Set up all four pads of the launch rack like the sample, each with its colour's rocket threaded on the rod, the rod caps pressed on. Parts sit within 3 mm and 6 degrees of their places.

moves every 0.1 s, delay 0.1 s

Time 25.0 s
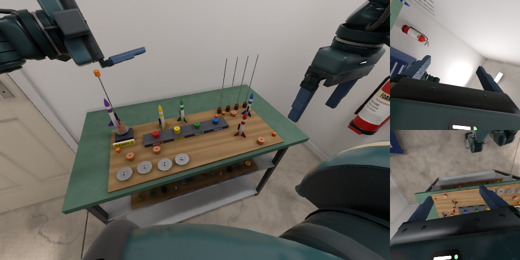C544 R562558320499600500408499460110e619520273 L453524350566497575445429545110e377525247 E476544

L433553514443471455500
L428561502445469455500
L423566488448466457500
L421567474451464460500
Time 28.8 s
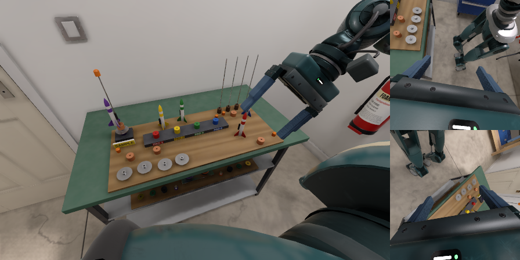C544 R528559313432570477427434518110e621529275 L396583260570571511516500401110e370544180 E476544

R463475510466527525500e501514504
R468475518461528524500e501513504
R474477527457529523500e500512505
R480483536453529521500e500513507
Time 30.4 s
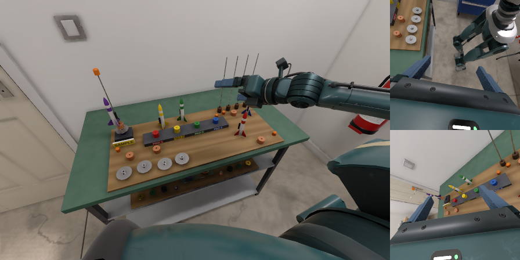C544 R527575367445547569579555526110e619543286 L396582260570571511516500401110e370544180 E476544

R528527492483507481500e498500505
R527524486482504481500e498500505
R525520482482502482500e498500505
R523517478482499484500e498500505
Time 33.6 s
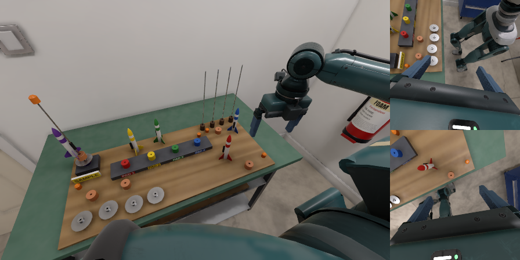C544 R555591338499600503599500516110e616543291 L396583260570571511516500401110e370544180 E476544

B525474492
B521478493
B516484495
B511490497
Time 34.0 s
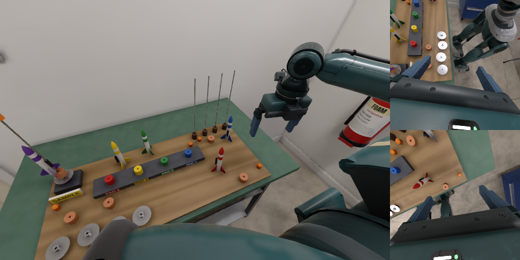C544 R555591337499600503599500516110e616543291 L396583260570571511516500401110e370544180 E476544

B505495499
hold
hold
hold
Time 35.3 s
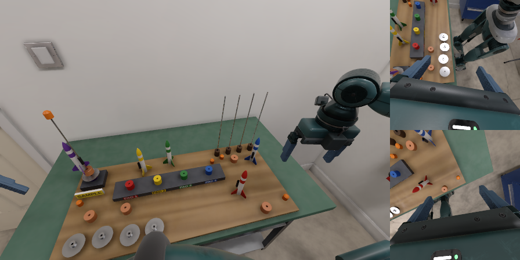C538 R583593316500600503599500487110e629546255 L409585287570571491487500401110e362547217 E493538

hold
hold
hold
hold
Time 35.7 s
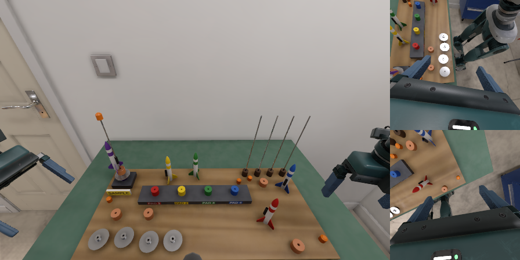C535 R593594305501600503597500475110e631547239 L417586297569571483476500403110e362548233 E500535

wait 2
R494501504
R486502508500499500460
R474504516501498500460
R464505523501496500460
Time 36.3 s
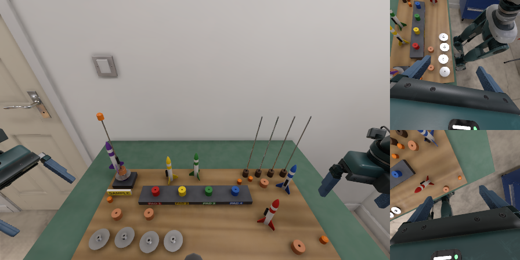C535 R589595308501600503597500476110e631547246 L417586297569571483476500403110e362548233 E500535

R458506527502492500500
R455507529503489500500
R453507529504488500460
R453507529504487500460e477504547
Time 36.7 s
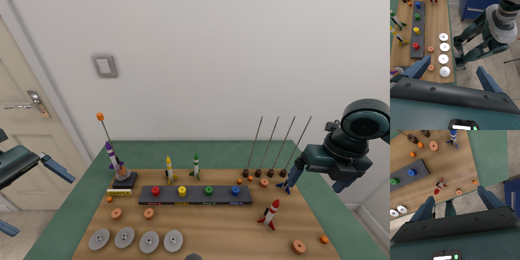C535 R570598319501600506599500489094e624550267 L417586297569571483476500403110e362548233 E500535

R454507530504486500460e475501544
R454507530504486500460
R453506529505487501463
R453506529505487502500
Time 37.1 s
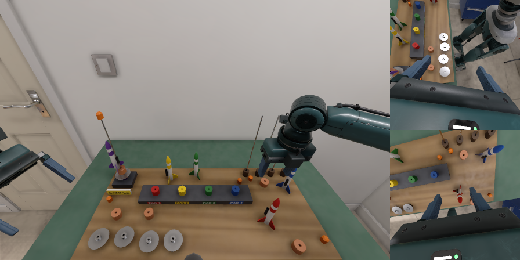C535 R550600332499599512600500510058e611550286 L417585297569571483476500403110e362548233 E500535

R454507529504486501500
R453507529504486501500
R453507529504486501500
R453507530504487502500
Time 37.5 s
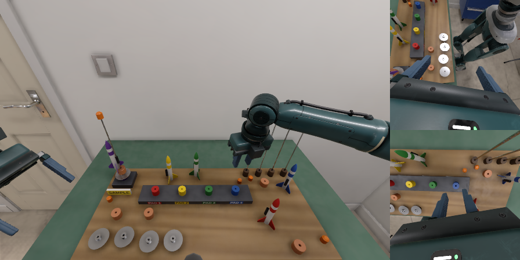C535 R529603345495598517595500530035e595552299 L417585297569571483476500403110e362548233 E500535

R453507529504487502500
R453506529504488502500
R456506528503491502500e457501516
R461506525502494501500
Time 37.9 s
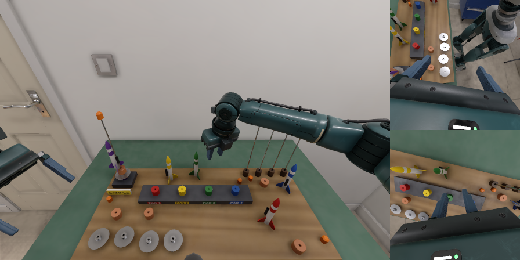C535 R508606357489597521588500547035e576554307 L417585297569571483476500403110e362547233 E500535

R471504518
R482503512
R493501506
R499500502500500501500
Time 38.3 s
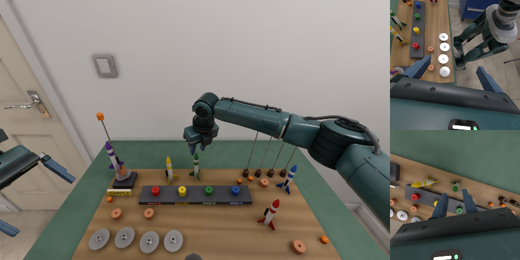C535 R497608364488597521586499550035e566555310 L417586297569571483476500403110e362548233 E500535

hold
hold
R500505500
R500511500
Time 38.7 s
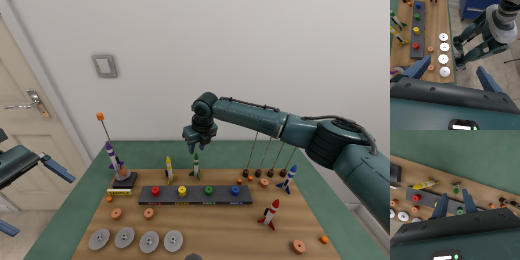C535 R497608364488597521586500550035e566556310 L417586297569571483476500403110e362548233 E500535

R500517500
R501520501
R501522501
R501522500
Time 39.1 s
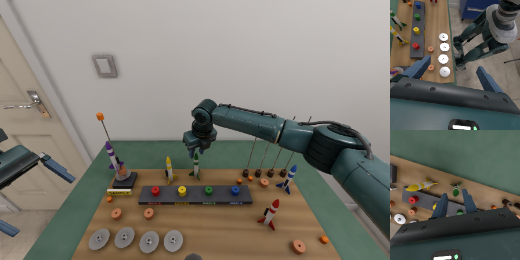C535 R498617365488597521587500550035e566560309 L417586297569571483476500403110e362548233 E500535

R500518500
R500513500
R500507500
hold
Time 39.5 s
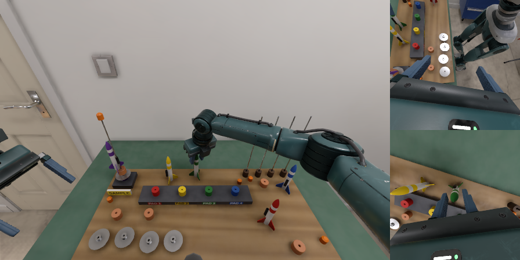C535 R498623365488597521586500550035e565563309 L417586297569571483476500403110e362548233 E500535

hold
R500500500500500500481
hold
hold
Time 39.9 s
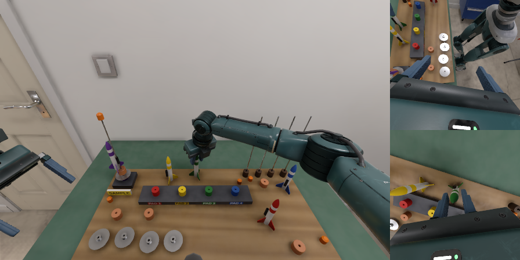C535 R498623365488597521586500550021e565563309 L417586297569571483476500403110e362548233 E500535

hold
R500500500500500500496
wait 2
R500494500
R500487499
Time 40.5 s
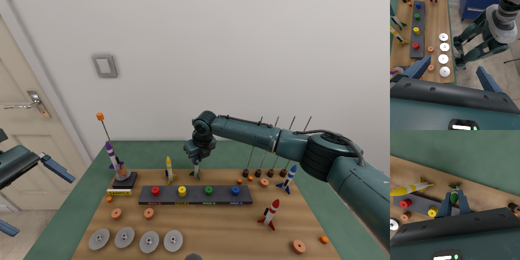C535 R498623365488597521586500550017e565563309 L417586297569571483476500403110e362548233 E500535

R502481495500503500500
R504478489500507500500
R506478481500512500500e515486499
R508478474500516500500
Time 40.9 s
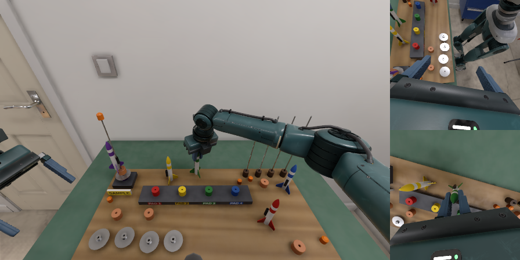C535 R499613360490597523591500541017e570558309 L417586297569571483476500403110e362548233 E500535

R509480468500517500500
R510483464499517500500
R510487461499518500500
R510492459499518500500
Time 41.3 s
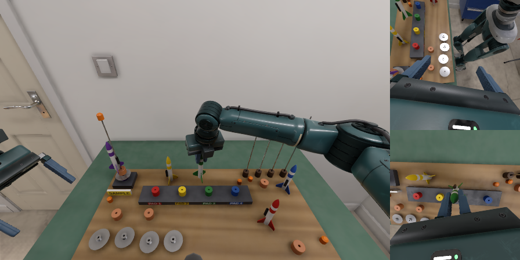C535 R503607347494597524598501520017e577555307 L417586297569571483476500403110e362548233 E500535

R509498458499518499500
R508505459499517499500
R506512460500517500500
R505517461500517500500
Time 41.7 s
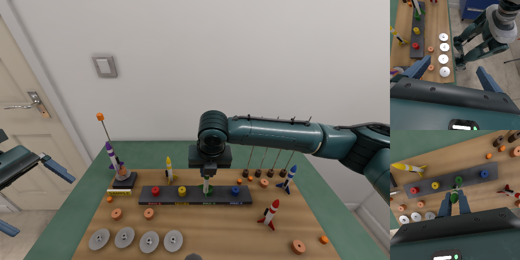C535 R506607329501597525600501493017e581557306 L417586297569571483476500403110e362548233 E500535

R502521465499514500500
R499523469499510500500e495512500
R499520477e496509500
R498513486500502500500e497507500
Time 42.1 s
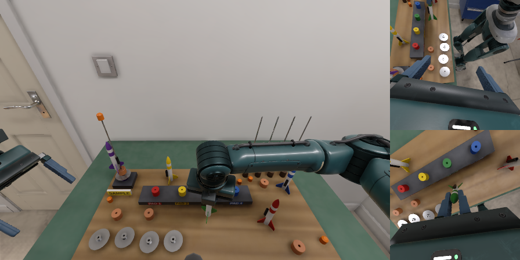C535 R507616314505597524597501475017e579562305 L417586297569571483476500403110e362548233 E500535

R499506494e498506499
Re500503499
hold
hold
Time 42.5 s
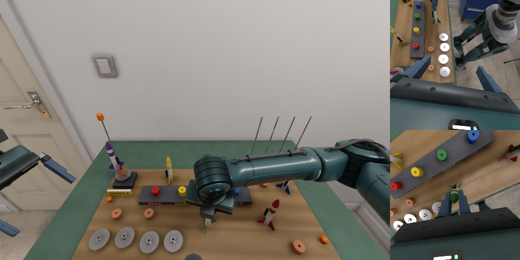C535 R507618312505597524597501474017e579564305 L417587297569571483476500403110e362548233 E500535

R500503500
R499507500
R500509500
R500510500
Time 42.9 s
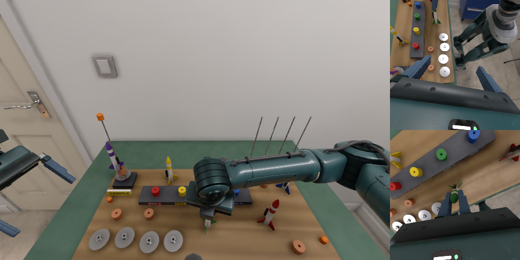C535 R507621312506597524597501474017e579565305 L417587297569571483476500403110e362548233 E500535

R500509500
R499507500
R499504500
R500502500
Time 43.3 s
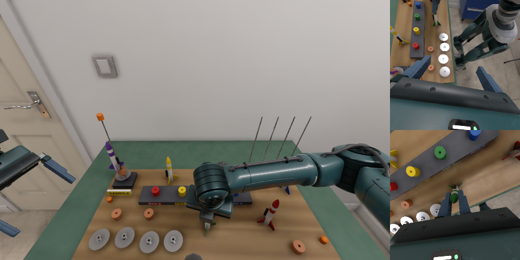C535 R506624312506597524597501474017e579567305 L417587297569571483476500403110e362548233 E500535

hold
hold
R500501500499500500517
hold
hold
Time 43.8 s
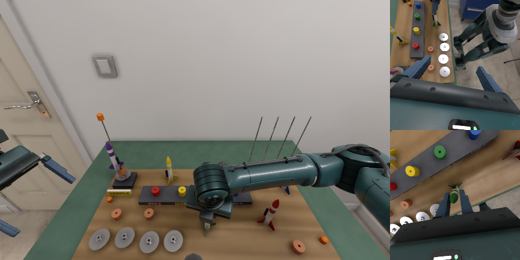C535 R506624312506597523597501474032e579567304 L417587297569571483476500403110e362548233 E500535

hold
R500496500
R500489499
R500481499501500500500
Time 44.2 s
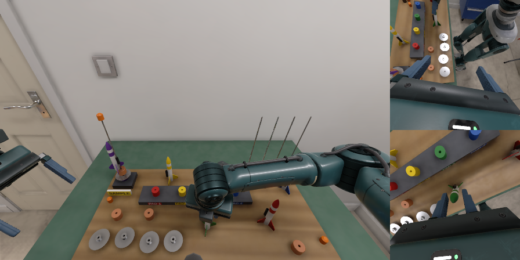C535 R506622312505597523597501474034e579566305 L417586297569571483476500403110e362548233 E500535

R500474500
R502475508503498499500
R506482522508495498500
R513491534513494497500
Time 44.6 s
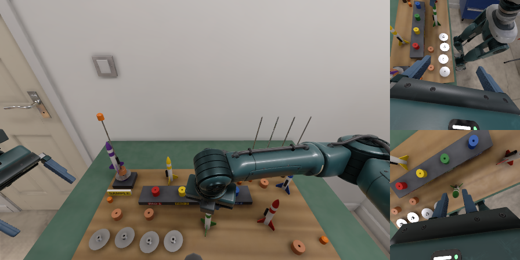C535 R507612316506595529597501478034e580560306 L417587297569571483476500403110e362548233 E500535

R520496541516493497500
R528499543517492497500
R535501540517492497500
R541503536516492498492
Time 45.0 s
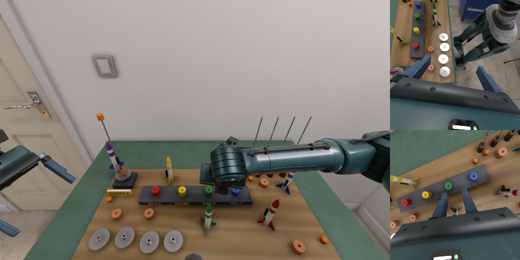C535 R519611334506585552599500489034e591557301 L417587297569571483476500403110e362548233 E500535

R544505531515493499500
R544509529513494499500
R544512530510495499500
R540515531507497500500
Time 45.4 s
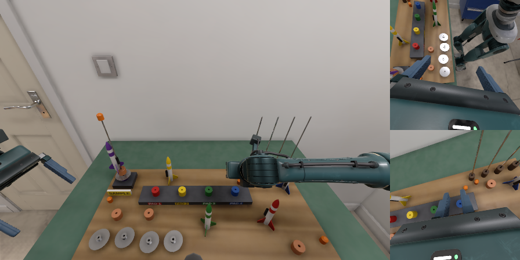C535 R539615348501574568600499499026e608557288 L417586297569571483476500403110e362548233 E500535

R536517530504498500500
R528516525502499500500
R518511518
R509506510
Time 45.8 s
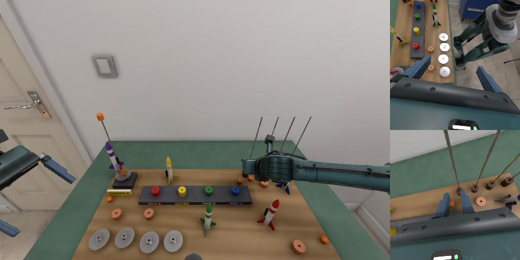C535 R551621359500571571600499501026e612559283 L417586297569571483476500403110e362548233 E500535

hold
R501501500
R500500500e500497501
Re500497501
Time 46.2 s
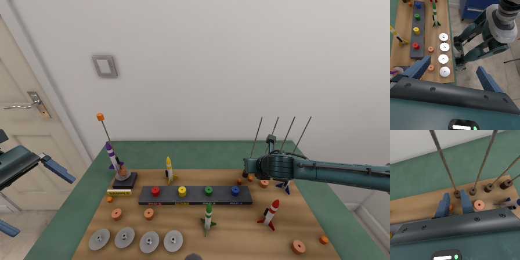C535 R552622360500571571600499501026e613558283 L417586297569571483476500403110e362548233 E500535

hold
R500502502
R500505505
R499509509
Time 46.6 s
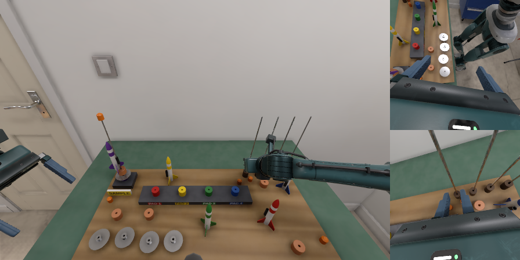C535 R552623361500571571600499501026e612558284 L417586297569571483476500403110e362548233 E500535

R500513513
R500514513
R500511511
R499507507
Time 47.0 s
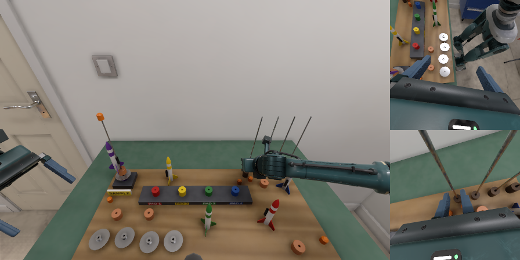C535 R552628366500571571600499501026e609561287 L417586297569571483476500403110e362548233 E500535

R500502503501500500500
hold
hold
R500500500500500500474
hold
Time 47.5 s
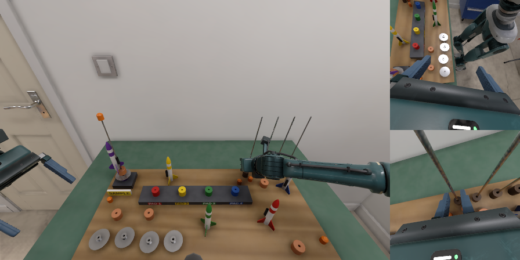C535 R552629367500570571600499501025e609561287 L417586297569571483476500403110e362548233 E500535

hold
hold
hold
hold
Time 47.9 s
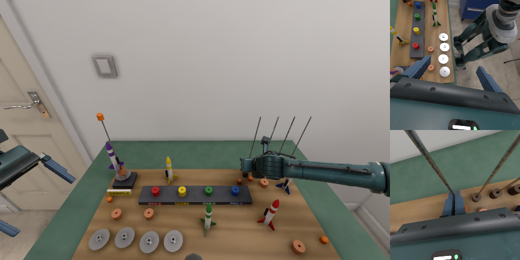C535 R552629367500570571600499501003e609561287 L417586297569571483476500403110e362548233 E500535

hold
hold
R500494500
R500486500
R500474500
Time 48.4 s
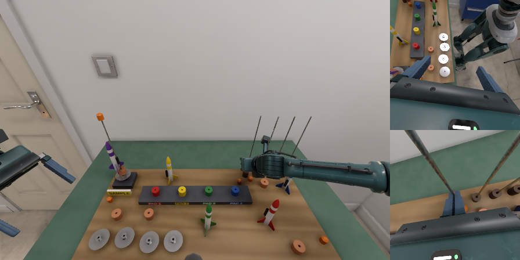C535 R552626367500570571600499501002e609560287 L417586297569571483476500403110e362548233 E500535

R499468499
R495473497500498500500
R489483494500494500500
R478491489500487500500
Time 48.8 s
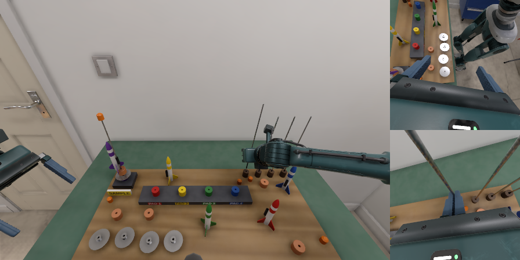C535 R550615365497570571600499505002e611555286 L417586297569571483476500403110e362548233 E500535

R467495483500481500500
R457499475500475500500e500494501
R452501471500470500500
R451502470500467500500
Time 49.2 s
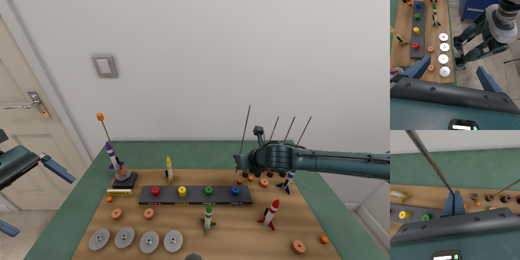C535 R532614356473570566592499540002e611553286 L417586297569571483476500403110e362548233 E500535

R452503470499467501500
R456502473499476501500
R461501477500486500500
R471501483500493500500
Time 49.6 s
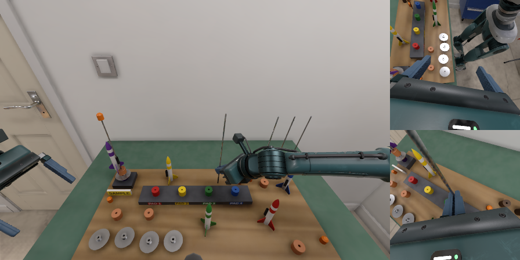C535 R511615343451571551571499571002e606552290 L417586297569571483476500403110e362548233 E500535

R482500490
R492500495
hold
hold
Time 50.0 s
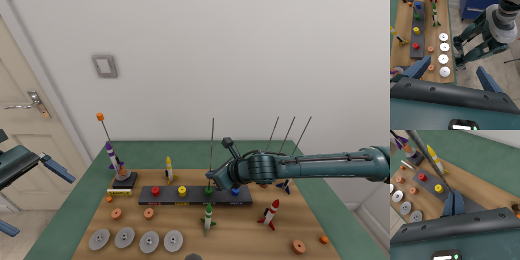C535 R508615341450571550570499571002e604553293 L417586297569571483476500403110e362548233 E500535

R500500501
hold
R500502500
R501504500
R501506501
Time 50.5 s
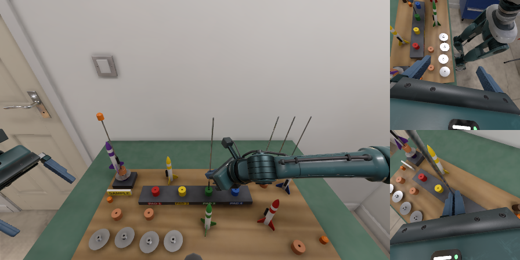C535 R508616341450571550570499571002e604553293 L417586297569571483476500403110e362548233 E500535

R500506501
R500506500
R500505500
R500503500
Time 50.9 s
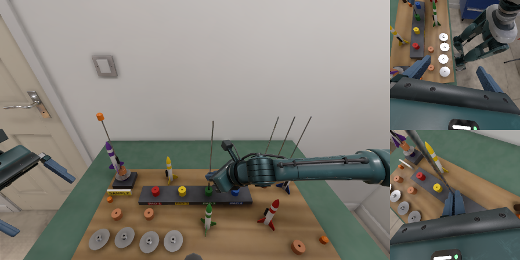C535 R508618341450571550570499571002e604555293 L417586297569571483476500403110e362548233 E500535

hold
R500500500
hold
R500501500
R500505500
R500509500
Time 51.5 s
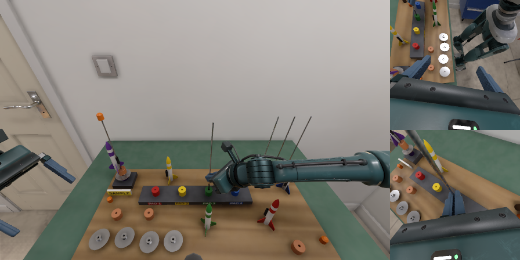C535 R508620341450571550570499571002e603556293 L417586297569571483476500403110e362548233 E500535

R500510500
R500509500
R500506500
hold
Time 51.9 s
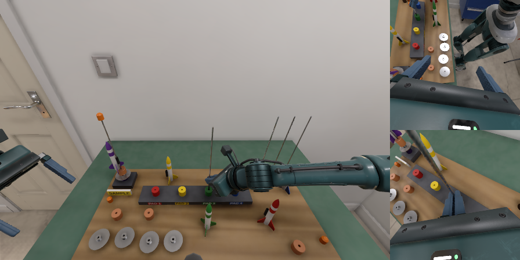C535 R508623341450571550570499571002e603558293 L417586297569571483476500403110e362548233 E500535

hold
R500501500500500500524
hold
hold
